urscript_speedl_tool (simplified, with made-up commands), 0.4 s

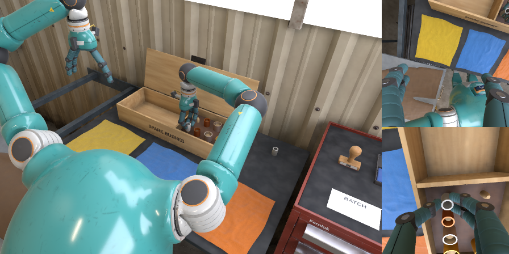R 3 696 899, 0 100 0, 57 0 82, 12, tips 0 -14 145, 12 14 146, -12 16 147. L -318 428 811, 0 100 0, 93 0 -36, 126, tips 0 75 145, 12 -74 147, -12 -74 147. Base. Camera 789, 1 62 78, 100 -2 0

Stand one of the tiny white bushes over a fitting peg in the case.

right: speedl(in_tool([0.000, 0.001, 0.024, 0.00, 0.00, 0.00]), a=5)
right: rq_move(255)
right: set_thumb([0.000, 0.000, 0.000])
right: set_index([0.000, -0.004, -0.001])
right: set_middle([0.000, 0.000, 0.000])
left: speedl(in_tool([0.000, 0.000, 0.000, 0.00, 0.00, 0.00]), a=5)
left: rq_move(0)
left: set_thumb([0.000, 0.000, 0.000])
left: set_index([0.000, 0.000, 0.000])
left: set_middle([0.000, 0.000, 0.000])
set_base([0.000, 0.000, 0.000])
